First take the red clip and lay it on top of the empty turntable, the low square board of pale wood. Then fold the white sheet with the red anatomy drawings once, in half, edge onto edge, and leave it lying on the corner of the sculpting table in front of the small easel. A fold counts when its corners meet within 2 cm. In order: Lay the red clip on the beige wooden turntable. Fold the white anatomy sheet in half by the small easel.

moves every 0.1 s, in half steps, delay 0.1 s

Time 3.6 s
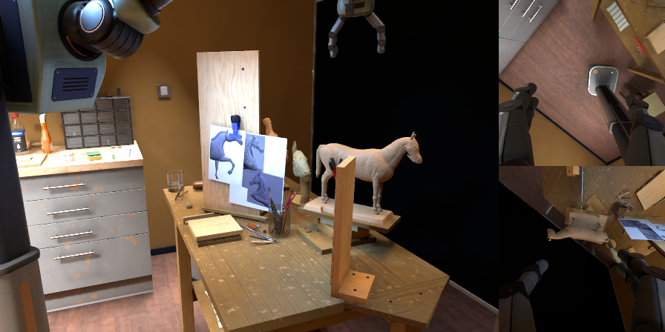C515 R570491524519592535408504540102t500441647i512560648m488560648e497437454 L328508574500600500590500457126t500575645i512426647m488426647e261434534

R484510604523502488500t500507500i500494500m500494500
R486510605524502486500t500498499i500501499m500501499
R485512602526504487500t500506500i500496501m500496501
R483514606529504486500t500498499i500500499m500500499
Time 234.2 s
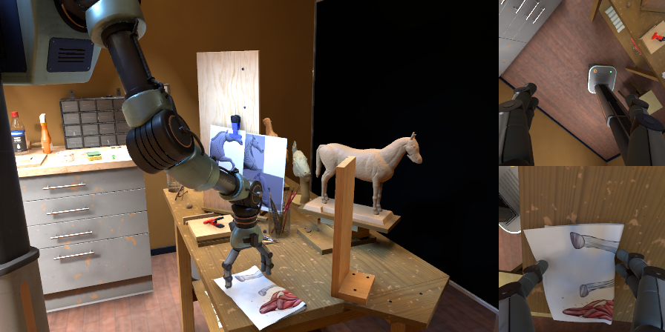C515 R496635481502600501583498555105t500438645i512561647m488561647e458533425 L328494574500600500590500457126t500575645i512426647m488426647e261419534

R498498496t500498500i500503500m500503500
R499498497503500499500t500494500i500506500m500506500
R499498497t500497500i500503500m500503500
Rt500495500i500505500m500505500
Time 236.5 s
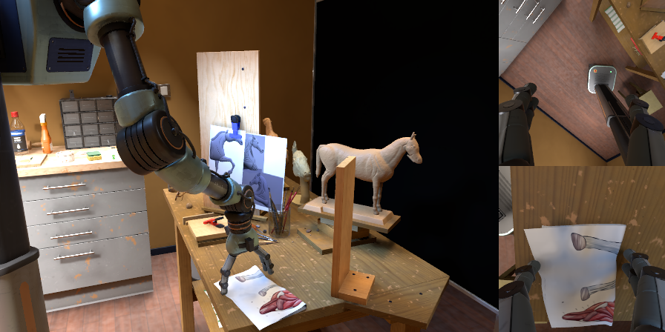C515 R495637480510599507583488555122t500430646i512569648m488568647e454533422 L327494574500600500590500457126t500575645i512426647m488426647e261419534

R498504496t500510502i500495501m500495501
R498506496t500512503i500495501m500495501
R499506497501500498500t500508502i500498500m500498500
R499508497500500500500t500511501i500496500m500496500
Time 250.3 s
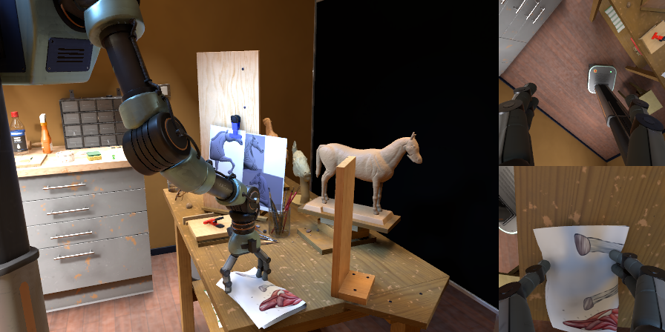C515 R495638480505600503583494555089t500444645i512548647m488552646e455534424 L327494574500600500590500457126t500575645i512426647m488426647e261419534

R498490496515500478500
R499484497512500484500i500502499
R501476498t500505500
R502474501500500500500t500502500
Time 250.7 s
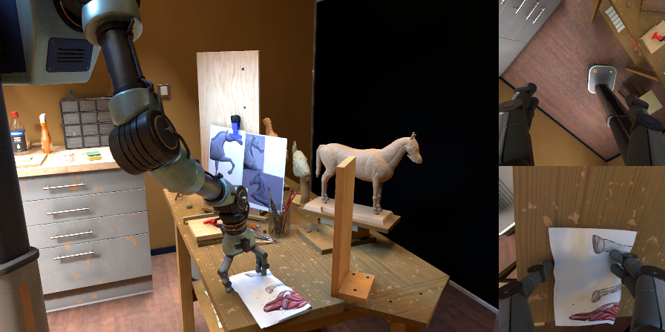C515 R495635480517598511582480554085t500448646i512549647m488551646e453531418 L327494573500600500590500457126t500575645i512426647m488426647e261419534

R502484501498500503500i500501500
Rt500499500
hold
hold
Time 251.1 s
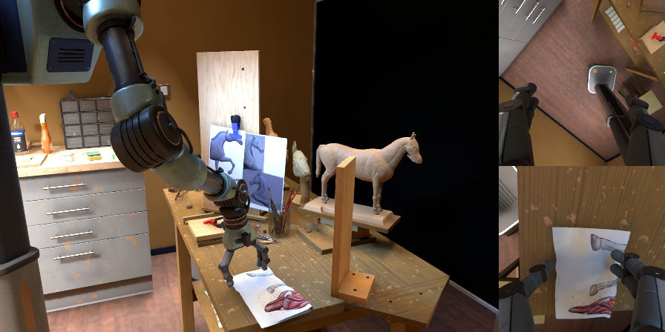C515 R495633480515598510582482555085t500449646i512551646m488551646e454530417 L328494574500600500590500457126t500575645i512426647m488426647e261419534

R500484500495500509500
R503466502486500520500
R503468502486500520500
R502484501
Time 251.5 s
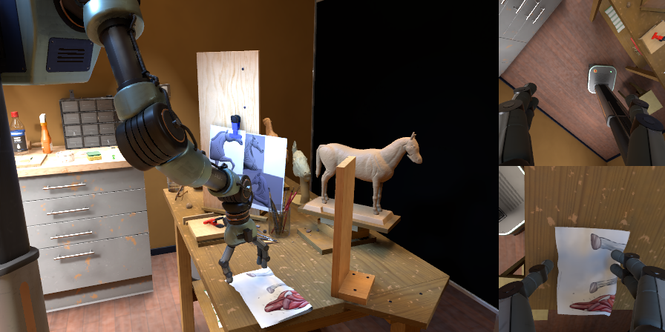C515 R495629480509599506583489555085t500448645i512551646m488551646e457529418 L327494573500600500590500457126t500575645i512426647m488426647e261419534

hold
hold
hold
L498502496
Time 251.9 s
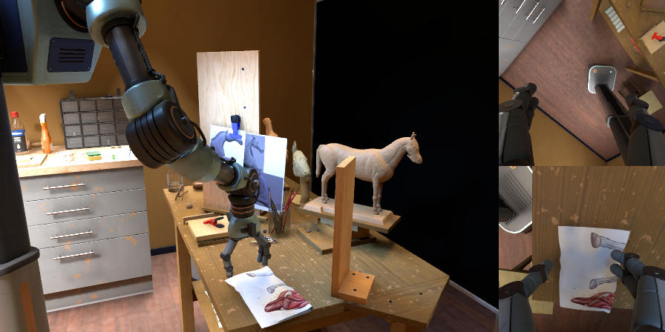C515 R495628480504600503583495555085t500448645i512551646m488551646e460529419 L328494574500600500590500457126t500575645i512426647m488426647e261419534

Re506504494 L499508497e500508500
R500498500e510506490 L501516498e501516498
Re515508486 L500522500e501524498
Re519510483 L498528499e500530500
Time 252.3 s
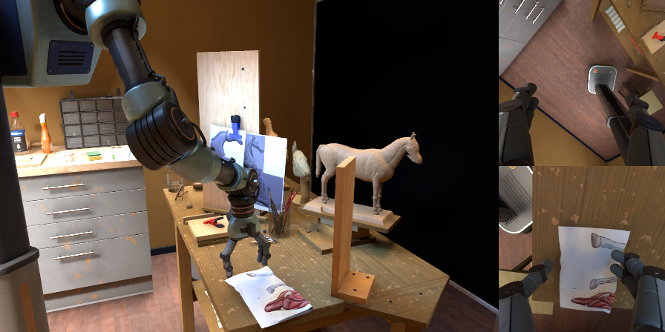C515 R495628481504600503583495555085t500448645i512551646m488551646e461530417 L328496574500600500590500457126t500575645i512426647m488426647e261423534

R499498497e524510482 L499534497e501536498
Re527510481 L499536497e501538498
Re529508482 L499538497e500540500
Re530506485 L499538497e500540500
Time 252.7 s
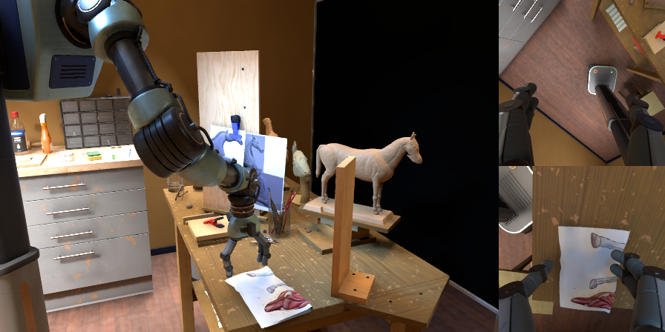C515 R495627481505600503583495555085t500448645i512551646m488551646e466532413 L328504574500600500590500457126t500575645i512426647m488426647e261431534

Re530504487 L498536499e500538500
Re528502491 L498530499e500532500
R499500497e525500493 L498526499e500528500
Re518500497 L499518497e500520500
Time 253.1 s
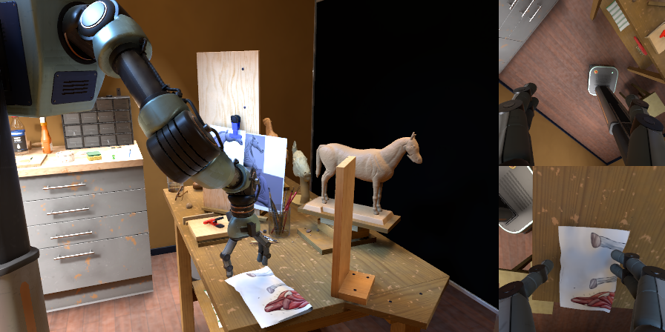C515 R495627480504600503583495555085t500448645i512551646m488551646e472533411 L328512574500600500590500457126t500575645i512426647m488426647e261438534

L499510497e500510500
R500500500
R500500500
hold
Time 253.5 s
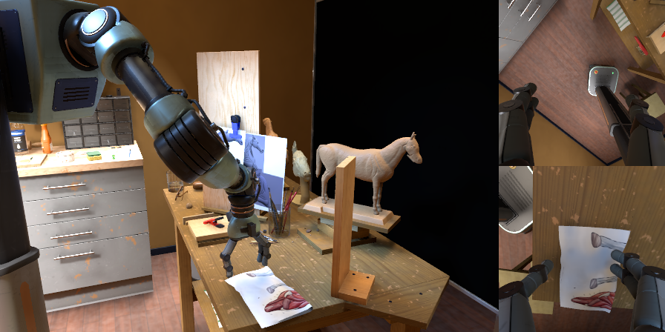C515 R495628480504600503583495555085t500448645i512551646m488551646e474533411 L328514574500600500590500457126t500575645i512426647m488426647e261439534

hold
R498500499499500502500t500501500i500499500m500499500
Rt500507500i500495500m500495500
R498500499t500503500i500496500m500496500
R498500496500502500500t500503500i500495500m500494500
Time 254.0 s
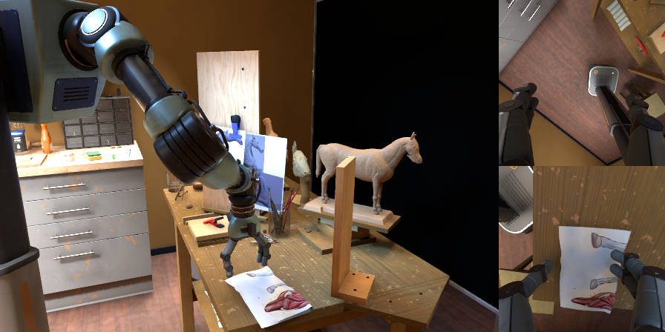C515 R495628480504600502583496555079t500452645i512548646m488548646e473533411 L328514574500600500590500457126t500575645i512426647m488426647e261439534

R497502498t500502500i500495500m500495500
R497502498500502500500t500506500i500495500m500495500
R497502498499504502500t500502500i500495500m500495500
R497504498t500505500i500495500m500495500
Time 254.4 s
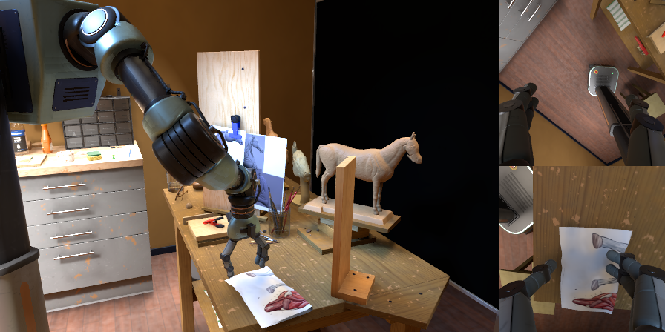C515 R495628480503600502584496554070t500456646i512543646m488543646e473534411 L328514574500600500590500457126t500575645i512426647m488426647e261439534

R497504498500504500500t500504500i500495500m500495500
R497504498500504500500t500505500i500495500m500495500
R497504498499504502500t500505500i500495500m500495500
R497504498499504502500t500505500i500495500m500495500
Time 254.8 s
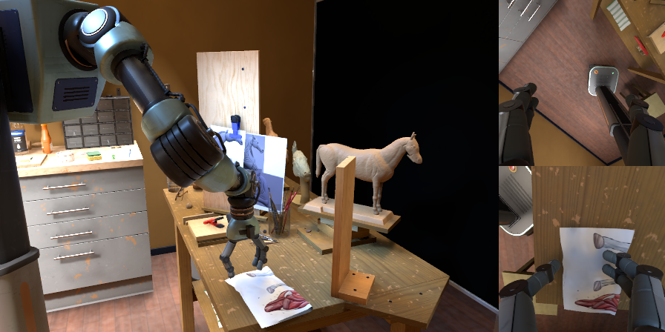C515 R494629480503600502586497552060t500460646i512537646m488537646e471536411 L328514574500600500590500457126t500575645i512426647m488426647e261439534

R497504498499504502500t500505500i500495500m500495500
R497502498499504502500t500505500i500495500m500495500
R497502498499504502500t500505500i500495500m500495500
R497504498498504503500t500505500i500495500m500495500
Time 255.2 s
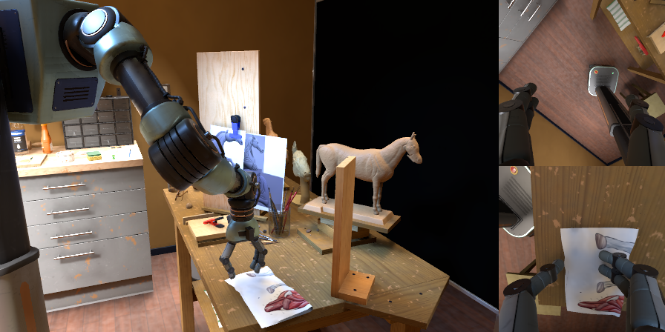C515 R494630480501600501587499549048t500466646i512531647m488531646e471537412 L328514574500600500590500457126t500575645i512426647m488426647e261439534

R498504499t500505500i500495500m500495500
R499504497499502502500t500505500i500495500m500495500
R498504496498504503500t500505500i500495500m500496500
Rt500506498i500496499m500496499
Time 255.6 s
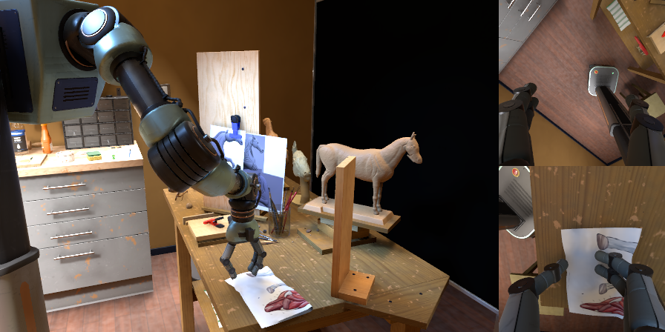C515 R493631480499600499588501547036t500472646i512526646m488525646e470538413 L328514574500600500590500457126t500575645i512426647m488426647e261439534

R497502498500504504500t500514495i500490497m500490497
Rt500504500i500496500m500496500
R499502497499502502500t500501502i500498501m500498501
R499502497498502503500t500499503i500499502m500499502
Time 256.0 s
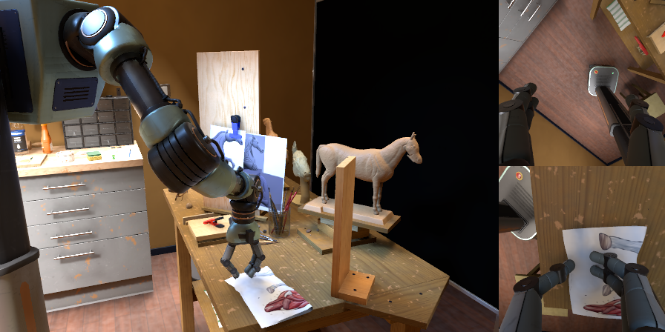C515 R493632479497600499589504545021t500481644i512519645m488519645e470538413 L328514574500600500590500457126t500575645i512426647m488426647e261439534

R498500496t500503501i500497501m500497501
R498500496498500503500t500504500i500496500m500496500
R498504496t500506498i500495499m500496499
R498510499t500501500i500498500m500498500
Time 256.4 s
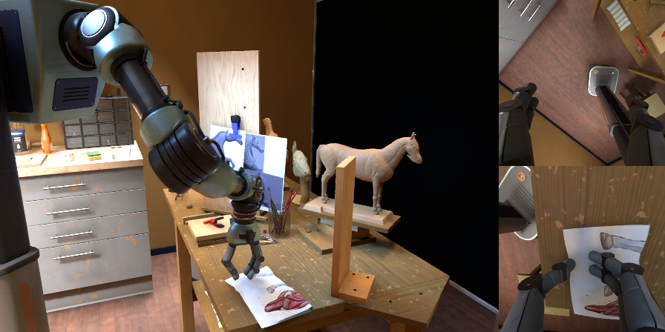C515 R493633479494600497589507544016t500483645i512516647m488517647e470539414 L328514574500600500590500457126t500575645i512426647m488426647e261439534

R500516500t500505499i500496499m500496499
R500520500t500498501i500501500m500501500
R498520499t500499500i500501500m500500501
R499516497t500498501m500501501
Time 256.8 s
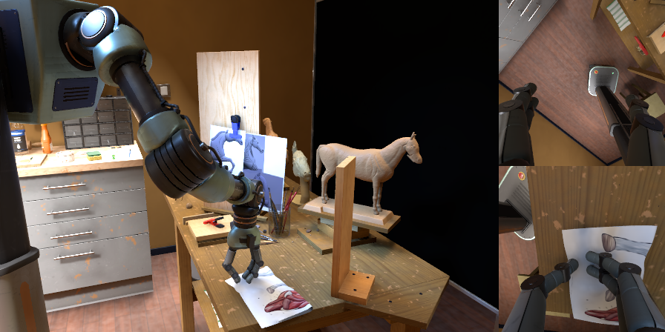C515 R493636479494600497589507544012t500486645i512514646m488514646e467543416 L328514574500600500590500457126t500575645i512426647m488426647e261439534

R498512499
R500508500
hold
hold
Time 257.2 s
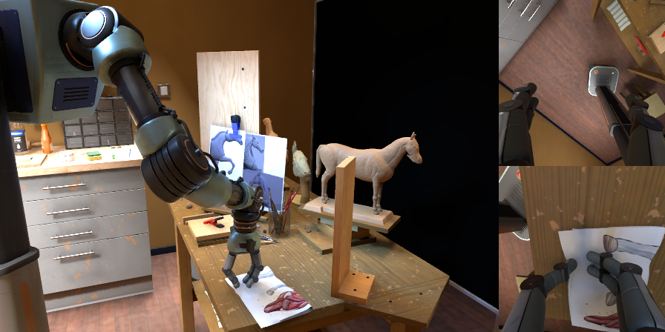C515 R493639479494600497589506544013t500484646i512514646m488514646e466544417 L328514574500600500590500457126t500575645i512426647m488426647e261439534

Ri500501501
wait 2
R499502497m500502500
R498504499499502502500i500502501
R500504500499508502500m500502501
R502502504500514500500
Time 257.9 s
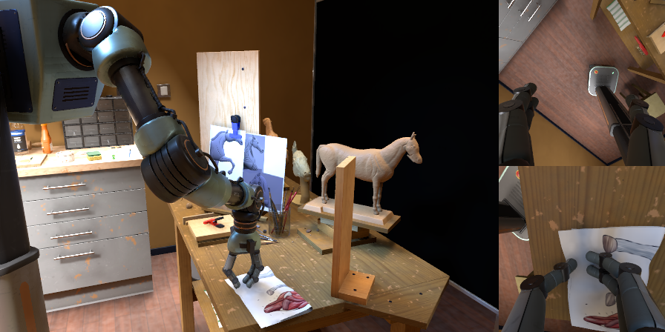C515 R493639479494600497590507543012t500484646i512514646m488514646e466544417 L328514574500600500590500457126t500575645i512426647m488426647e261439534

R508502507500522500500i500503502m500502501
R512504511500528500500i500504502
R519504515499532502500m500503501
R523502520502534501500i500506502
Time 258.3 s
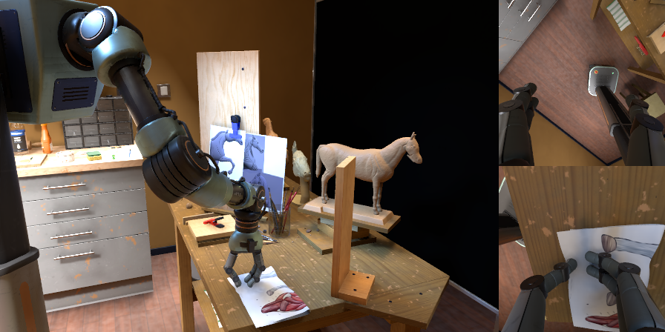C515 R494639481494600498595507531011t500484646i512512646m488514646e466545418 L327514573500600500590500457126t500575645i512426647m488426647e261439534

R526502522500532500500m500504502
R531502522500532500500i500507502 L501498498
R534504524500532500500m500504502
R535504523500532500500i500506502
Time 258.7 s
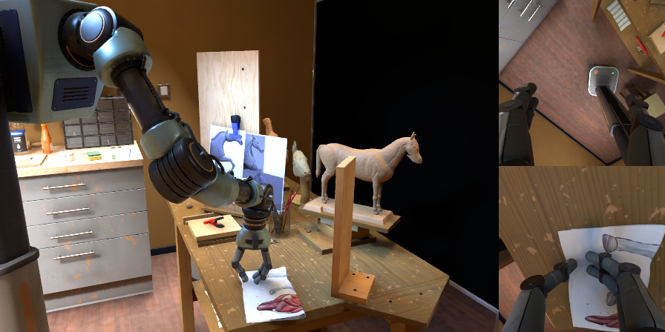C515 R500639486493600500600507505013t500484646i512514646m488514646e469547424 L327514574500600500590500457126t500575645i512426647m488426647e261439534

R538504522500532500500i500506502
R541504521500532500500i500506502
R544504521500532500500m500505502
R545504519500532500500i500506502
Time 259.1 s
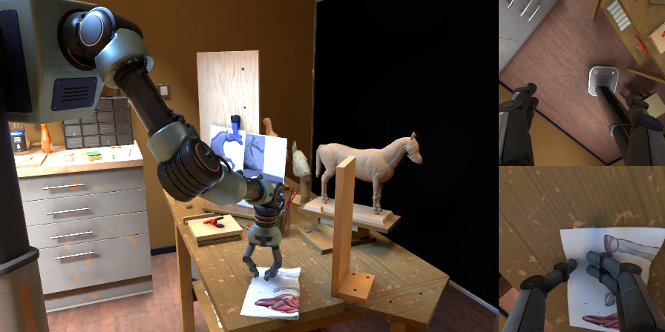C515 R508639491493600501598507482013t500484646i512515646m488514646e471549431 L327514573500600500590500457126t500575645i512426647m488426647e261439534

R546504517500532500500
R545504514500532500500
R546504513500526500500
R543504509500518500500
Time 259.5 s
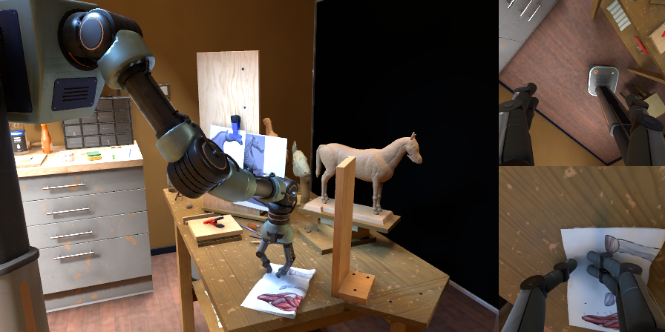C515 R517639495494600503592507461013t500484646i512515647m488515647e475549438 L327514574500600500590500457126t500575645i512426647m488426647e261439534

R543504506500512500500
R539504504500508500500i500505502m500505501
R536504502
R532504500
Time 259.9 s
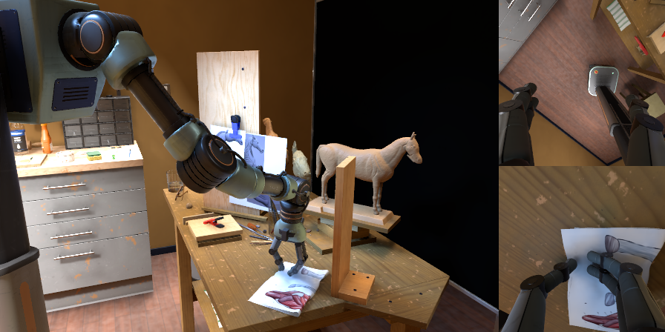C515 R526638497494600503588507454014t500484646i512516647m488515647e478548445 L327514574500600500590500457126t500575645i512426647m488426647e261439534

R526504499
R522504499
R514504499
R508506498m500503501
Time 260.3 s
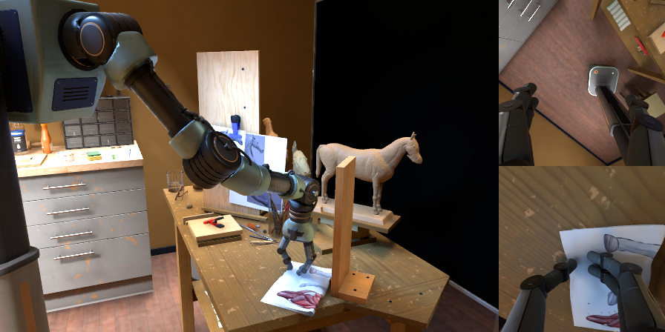C515 R531638497494600503588507454015t500484646i512516647m488516647e479548449 L327514574500600500590500457126t500575645i512426647m488426647e261439534

R504504498i500504502m500502501
R502504497
hold
hold
R505504496502500501500m500502501
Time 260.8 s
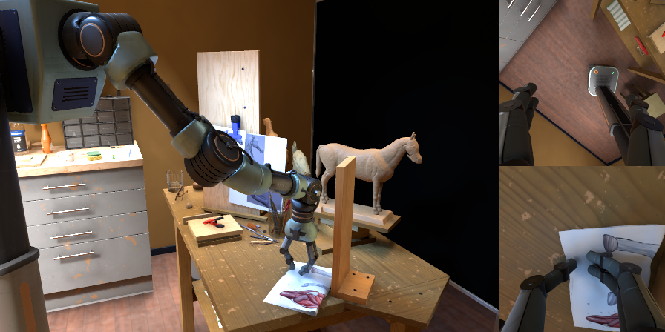C515 R531638497494600503588507454014t500484646i512515647m488516647e479548449 L327514574500600500590500457126t500575645i512426647m488426647e261439534

R508504493502500504500
R510504490
R510504490m500502502
R510504490
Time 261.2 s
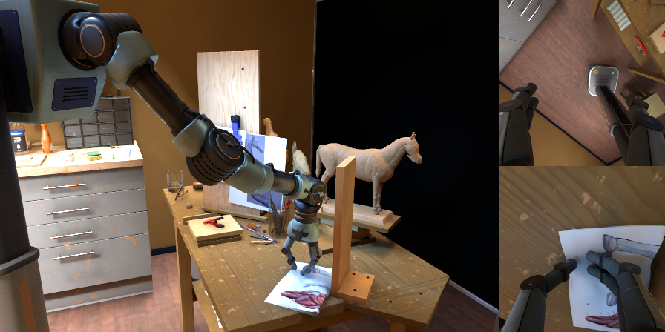C515 R533638496493600504588509454013t500484646i512514647m488515647e481547450 L327514574500600500590500457126t500575645i512426647m488426647e261439534

R510504490i500506502
R511504488
R513504489m500504501
Rm500505501
